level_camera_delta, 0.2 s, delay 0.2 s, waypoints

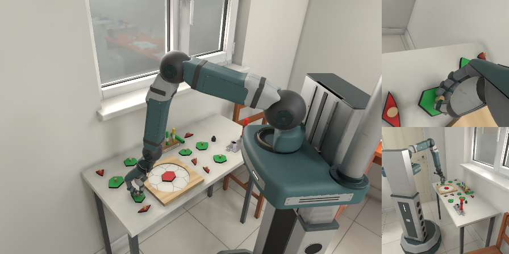R -190 831 803, 20 98 -7, -93 21 31, 8, tips 15 36 125, 24 58 125, 6 59 125. Base. Camera 859, 2 52 85, 100 -4 0

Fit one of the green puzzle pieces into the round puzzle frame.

R500502500500500500492t500505499i499497499m500498500 B500500500
